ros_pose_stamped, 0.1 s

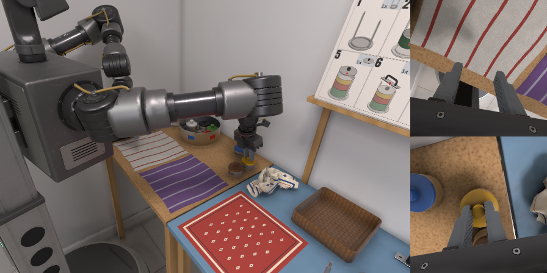R 578 -426 856, 25 -7 -97, -27 -96 0, 18. L 332 0 908, 8 0 -100, 0 -100 0, 46. Base. Camera -222 -756 1418, 71 50 -49, 59 -80 5
right_pose: {position: {x: 0.5779, y: -0.4256, z: 0.8565}, orientation: {x: 0.982, y: -0.134, z: 0.129, w: 0.019}}
right_gripper: {position: 0.0184}
left_pose: {position: {x: 0.3319, y: -0.0001, z: 0.9081}, orientation: {x: -0.999, y: 0.001, z: -0.042, w: 0.000}}
left_gripper: {position: 0.0461}
base: {forward: 0.0000, left: 0.0000, turn_left: 0.000}

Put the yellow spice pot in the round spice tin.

right_pose: {position: {x: 0.5778, y: -0.4255, z: 0.8565}, orientation: {x: 0.982, y: -0.134, z: 0.129, w: 0.019}}
right_gripper: {position: 0.0005}
left_pose: {position: {x: 0.3319, y: 0.0001, z: 0.9081}, orientation: {x: -0.999, y: 0.001, z: -0.042, w: 0.000}}
